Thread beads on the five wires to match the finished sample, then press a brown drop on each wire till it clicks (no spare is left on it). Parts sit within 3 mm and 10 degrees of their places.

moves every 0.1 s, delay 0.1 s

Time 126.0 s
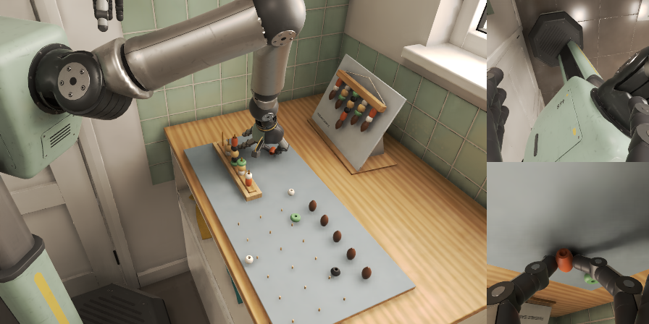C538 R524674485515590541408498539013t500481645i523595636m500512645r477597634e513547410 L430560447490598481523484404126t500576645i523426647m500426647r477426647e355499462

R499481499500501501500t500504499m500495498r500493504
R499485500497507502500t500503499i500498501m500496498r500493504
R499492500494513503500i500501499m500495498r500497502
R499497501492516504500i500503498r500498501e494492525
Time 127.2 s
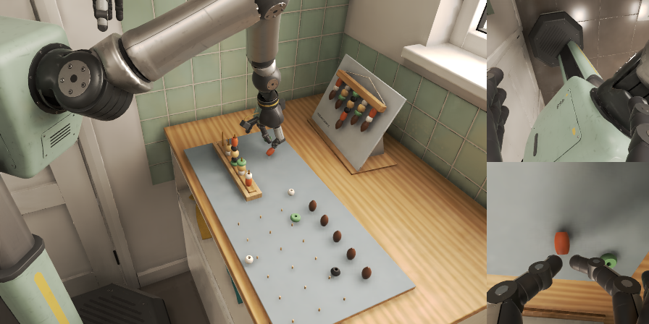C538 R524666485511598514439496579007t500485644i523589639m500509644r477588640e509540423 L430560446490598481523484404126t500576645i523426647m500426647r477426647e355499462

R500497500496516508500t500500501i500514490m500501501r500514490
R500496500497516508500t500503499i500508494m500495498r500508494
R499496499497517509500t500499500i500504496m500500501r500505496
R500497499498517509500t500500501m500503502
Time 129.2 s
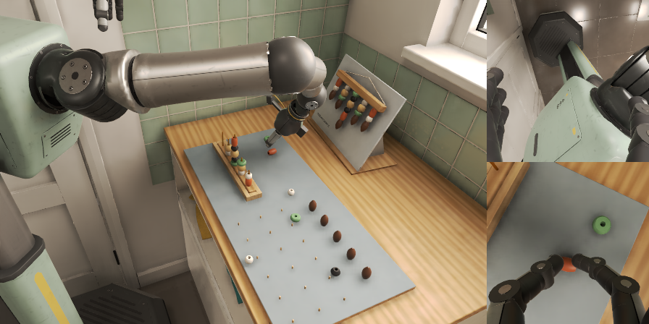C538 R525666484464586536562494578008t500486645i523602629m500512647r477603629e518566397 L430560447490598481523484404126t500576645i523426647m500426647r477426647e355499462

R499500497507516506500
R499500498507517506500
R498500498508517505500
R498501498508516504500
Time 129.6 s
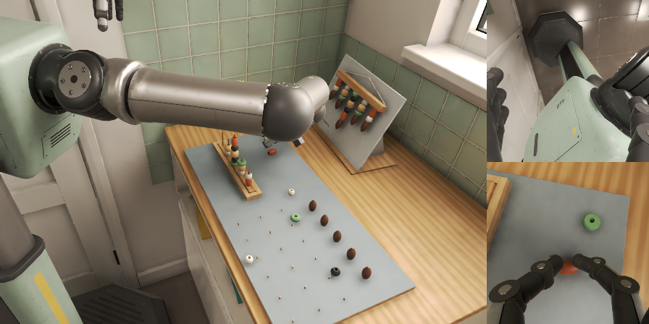C538 R525667484467578553580493559008t500486645i523602629m500512647r477603629e517580382 L430560446490598481523484404126t500576645i523426647m500426647r477426647e355499462

R497501498508516504500
R497500498509516504500
R498501498508515503500e478533475
R498508499505510501500
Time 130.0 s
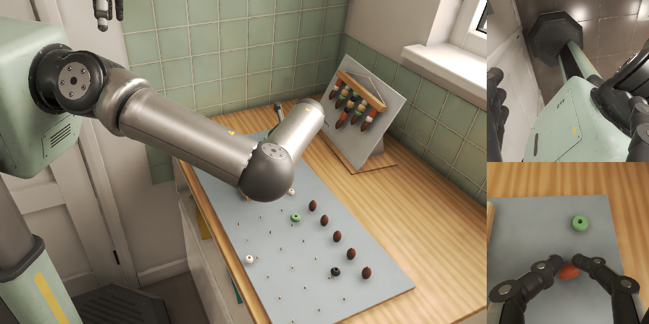C538 R525667484476570567592493539008t500486645i523602629m500512647r477603629e508601368 L430560446490598481523484404126t500576645i523426647m500426647r477426647e355499462

R498514499
R499514500
R500511500
hold
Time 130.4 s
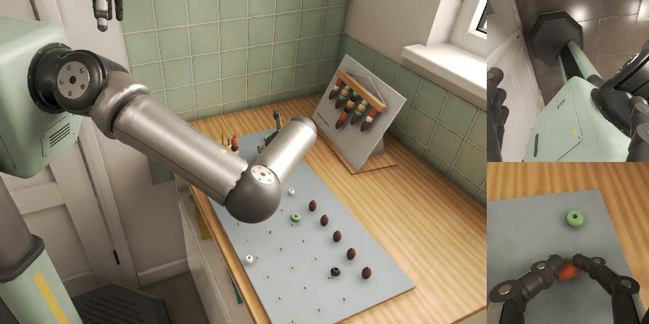C538 R524672484484566574596492528008t500486645i523602629m500512647r477603629e504606365 L430560447490598481523484404126t500576645i523426647m500426647r477426647e355499462

hold
R499504497
Rt500501499
Rt500499499m500502500
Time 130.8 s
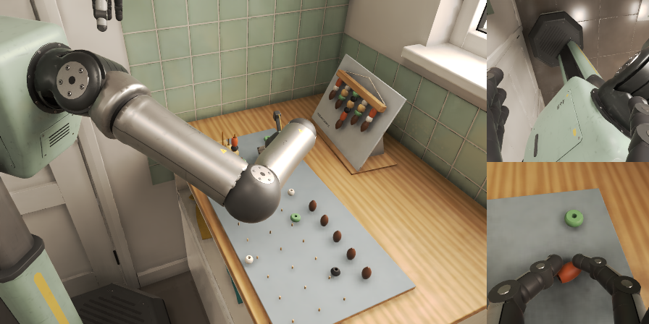C538 R525672484484565574596492528009t500485645i523602629m500512646r477603629e504607365 L430560446490598481523484404126t500576645i523426647m500426647r477426647e355499462

Rt500495499m500506500
Rt500491499m500511500
Rt500487499m500514500
Rt500488500m500516500
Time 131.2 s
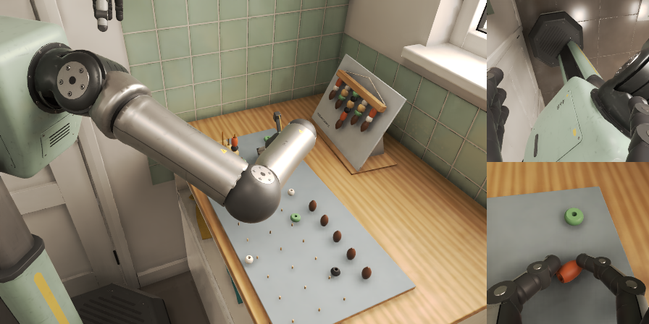C538 R525673484484565574596492528019t500482644i523602629m500518646r477603629e504607365 L430560447490598481523484404126t500576645i523426647m500426647r477426647e355499462

Rt500492500m500508500
Rt500497501m500501500
hold
hold
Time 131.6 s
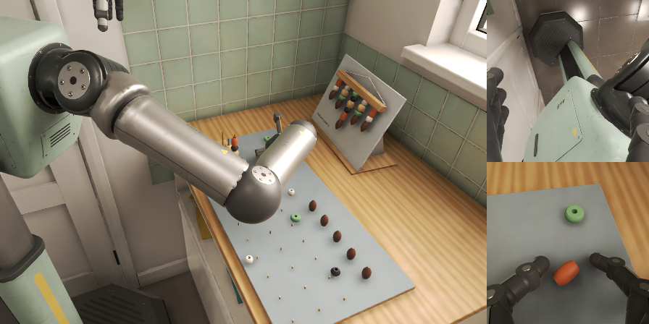C538 R525674483484566574596492528041t500471644i523602629m500530646r477603629e504607365 L430560446490598481523484404126t500576645i523426647m500426647r477426647e355499462

hold
Rm500499500
hold
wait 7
R498494499
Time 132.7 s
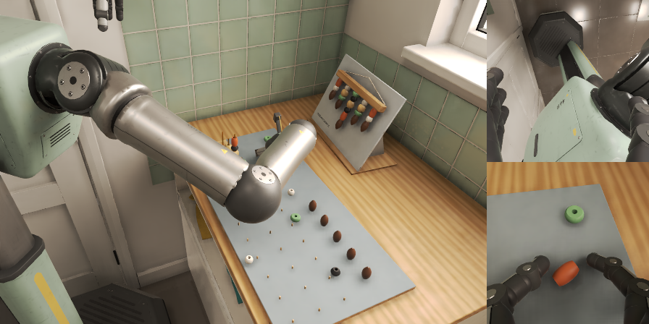C538 R525674483484566574596492528039t500471645i523602629m500528646r477603629e504607365 L430560447490598481523484404126t500576645i523426647m500426647r477426647e355499462

R498488499
R498481499
R498477500e502493498
R499484500
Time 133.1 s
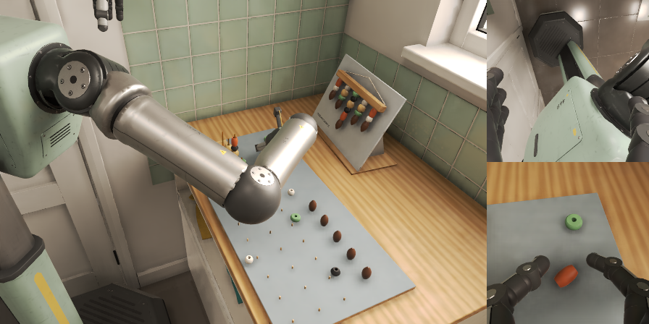C538 R525668483484566574596492528039t500471645i523602629m500528646r477603629e504606364 L430560447490598481523484404126t500576645i523426647m500426647r477426647e355499462

R499493500
hold
hold
R499497500497493499500
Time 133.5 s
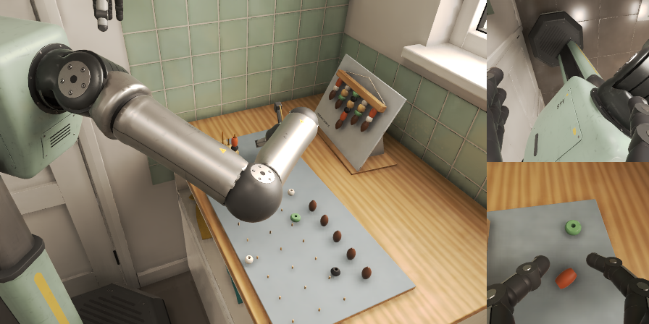C538 R525665484484566574596492528039t500471645i523602629m500528646r477603629e505605364 L430560447490598481523484404126t500576645i523426647m500426647r477426647e355499462

R499496500493487498500
R500495501491485496500
R500495501491484495500
R499494500491484495500
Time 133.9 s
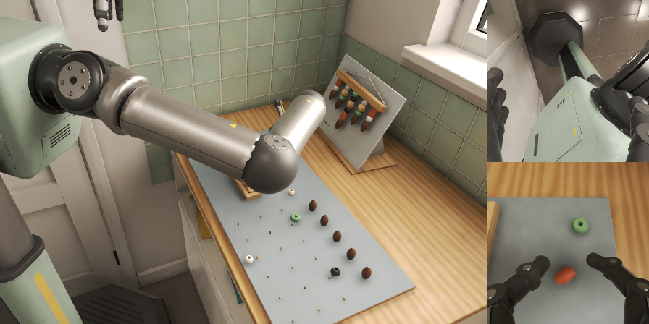C538 R525664484474573563589492546039t500471645i523602629m500528646r477603629e511595371 L430560447490598481523484404126t500576645i523426647m500426647r477426647e355499462

R499494499491485495500
R499493500492485495500
R498493500492485494500
R498493500493484493500
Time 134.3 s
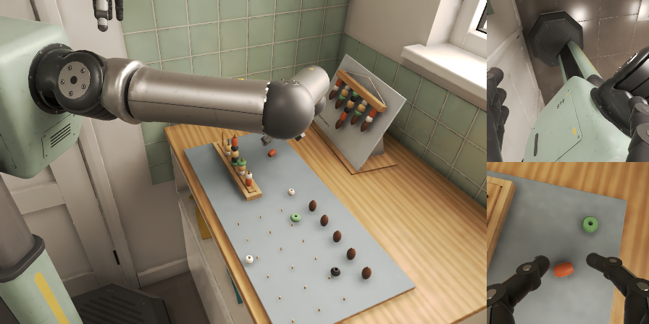C538 R525662484467582546575493566039t500471645i523602629m500528646r477603629e517577384 L430560446490598481523484404126t500576645i523426647m500426647r477426647e355499462

R499492500493484493500
R498491500494485493500
R498490501494485492500
R498490500494485492500
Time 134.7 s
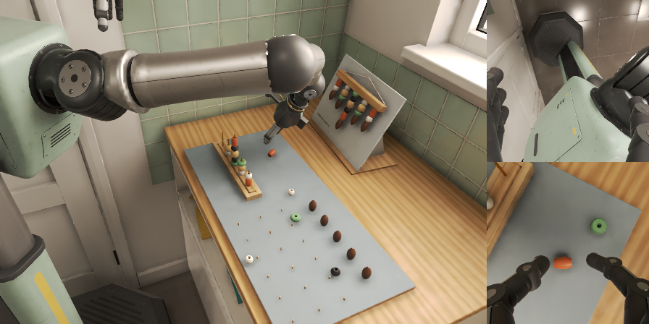C538 R525659484467590530557494582039t500471645i523602629m500528646r477603629e518563397 L430560447490598481523484404126t500576645i523426647m500426647r477426647e355499462

R498489499495484492500
R498490499496484491500
R498490500496485491500
R498491499496485491500
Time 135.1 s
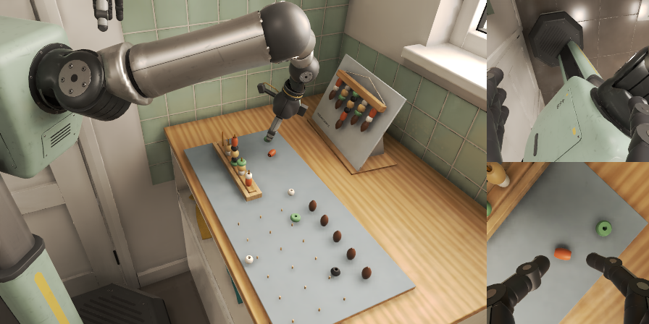C538 R525656484473595516535494594039t500471645i523602629m500528646r477603629e516554407 L430560447490598481523484404126t500576645i523426647m500426647r477426647e355499462

R498491499497484490500
R498492499498484490500
R497492498499485490500
R497493497499485490500
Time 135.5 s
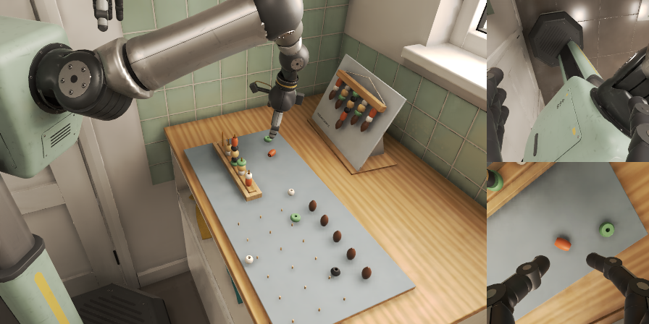C538 R525653484485599507511495599039t500471645i523602629m500528646r477603629e513546414 L430560447490598481523484404126t500576645i523426647m500426647r477426647e355499462

R497495497499485491500
R497498498500484491500
R498502498501484490500
R498504498502485490500
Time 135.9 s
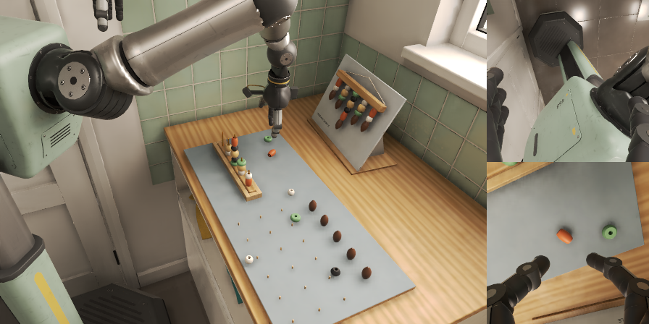C538 R524652483498600504487495599039t500471645i523602629m500528646r477603629e511541415 L430560447490598481523484404126t500576645i523426647m500426647r477426647e355499462

R497504498502485490500
R498505498502485491500
R498506499503484491500
R498506499504484491500
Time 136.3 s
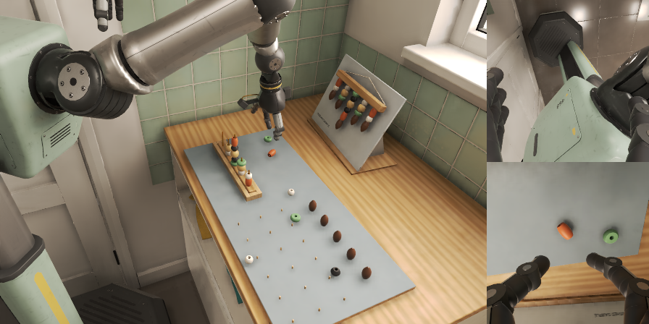C538 R524654482509599507466496594039t500471645i523602629m500528646r477603629e510539415 L430560446490598481523484404126t500576645i523426647m500426647r477426647e355499462

R498507498505485491500
R498508498505485491500
R498508498505485492500
R498508498506484492500
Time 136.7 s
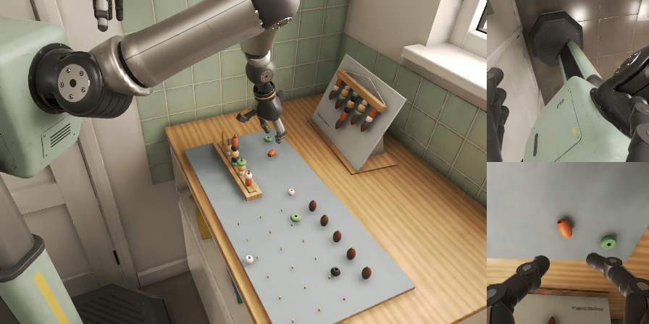C538 R524658482520596519442496582039t500471645i523602629m500528646r477603629e511541411 L430560446490598481523484404126t500576645i523426647m500426647r477426647e355499462

R499507498506484492500
R499507498507485493500
R499506498507486494500
R498506498504491496500
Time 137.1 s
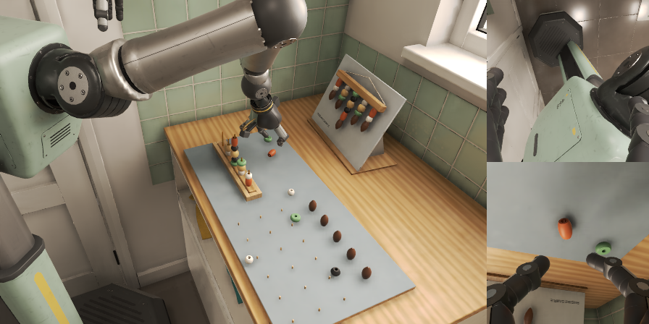C538 R524662482524591533425497566039t500471645i523602629m500528646r477603629e513545403 L430560447490598481523484404126t500576645i523426647m500426647r477426647e355499462

R498505499
R498504500
R499503500
R499503500
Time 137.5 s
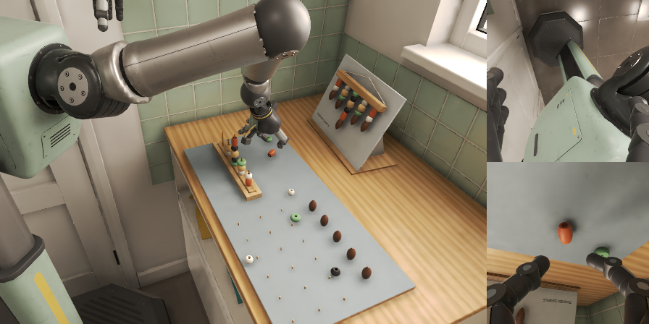C538 R524664482525590536421497562039t500471645i523602629m500528646r477603629e514548400 L430560447490598481523484404126t500576645i523426647m500426647r477426647e355499462

R499502499
R499502499
R499502499
hold
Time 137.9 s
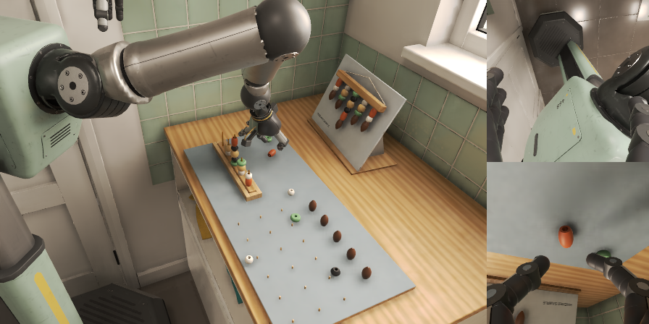C538 R524665482525590536421497562039t500471645i523602629m500528646r477603629e515550400 L430560446490598481523484404126t500576645i523426647m500426647r477426647e355499462

hold
hold
hold
R497508499t500503500m500497500
R497516499t500503499i500499501m500496499r500499501
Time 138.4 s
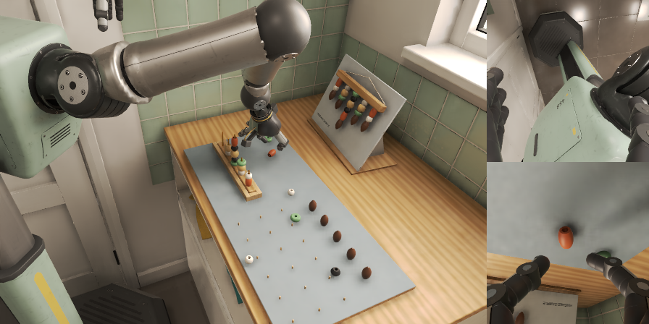C538 R524666482525590536421497562038t500471645i523602629m500528646r477603629e515550400 L430560446490598481523484404126t500576645i523426647m500426647r477426647e355499462

R498518499t500501500i500501500m500499500r500500499
R498513499t500501500m500499500r500499500
R498506499t500504499i500498502m500494499r500498501
Rt500501500i500499501m500499500r500501500
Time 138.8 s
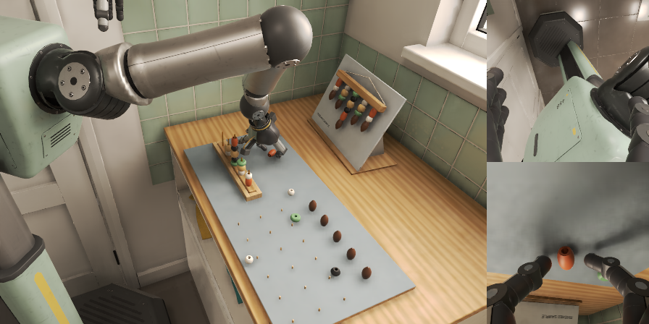C538 R523673482525590536421497562034t500473645i523603629m500525646r477601630e516554403 L430560447490598481523484404126t500576645i523426647m500426647r477426647e355499462

Rt500504499i500498502m500495499r500501500
R499499499t500499501i500501499m500502501r500501499
Rt500500501m500500501
R500501500t500503501m500497501
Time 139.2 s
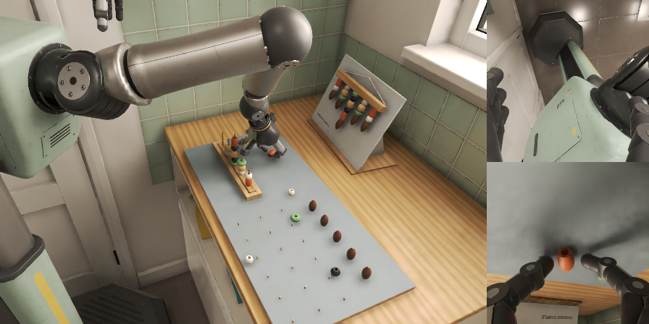C538 R523674481525590536421497562029t500475645i523602630m500522646r477602630e516554403 L430560446490598481523484404126t500576645i523426647m500426647r477426647e355499462

R500503500t500508500m500493500
R500503500t500511500
Rt500505500m500495500
Rt500506499m500495500
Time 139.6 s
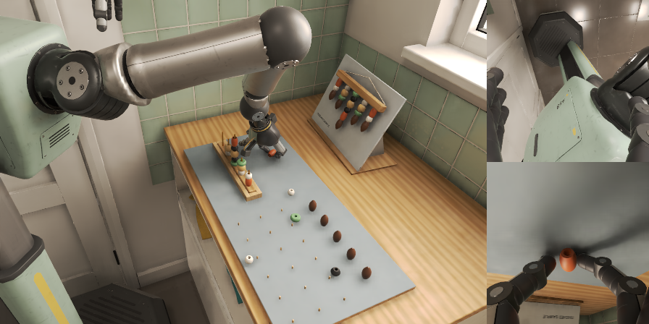C538 R524674481526590535422498562020t500479646i523600631m500517646r477602629e516554403 L430560446490598481523484404126t500576645i523426647m500426647r477426647e355499462

R498502501t500507499
R498499501
R498494501t500502499m500498499
R498486499t500503498i500501499m500492497r500499501
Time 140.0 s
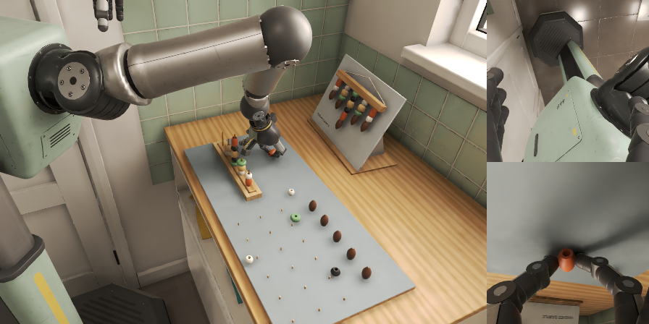C538 R524673482525590535421498562015t500482645i523600631m500515647r477602629e516554404 L430560447490598481523484404126t500576645i523426647m500426647r477426647e355499462

R499480498t500503498i500497502m500490496r500497503
R498482499t500503499i500496503m500493498r500496504
R498486499t500504499i500497503r500494505
R499488500m500494498r500494505
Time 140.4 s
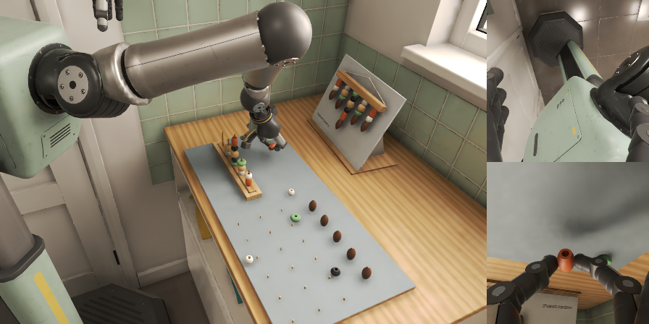C538 R524667482525590536421497562015t500481645i523594636m500513646r477600632e515552400 L430560446490598481523484404126t500576645i523426647m500426647r477426647e355499462

R500488500499501501500i500501499r500494505
R499486500496506504500r500493505
R499483500493512506500i500499501
R499482501492514508500i500497502r500497502
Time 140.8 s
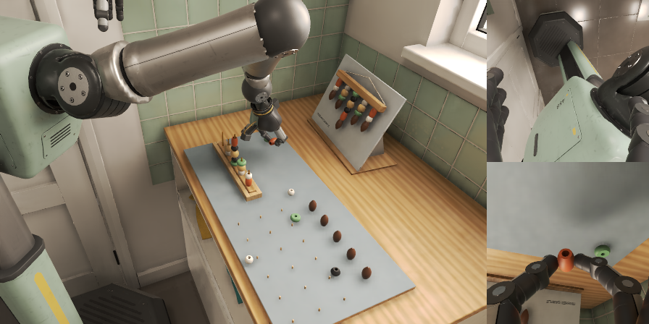C538 R524661482523592531425496566014t500481645i523594636m500513647r477592638e514548400 L430560446490598481523484404126t500576645i523426647m500426647r477426647e355499462

R499482501492514510500i500498502r500498501
R499481500492515510500i500499500r500498501
R500481500492515510500i500499500m500493497
R500482500493514511500
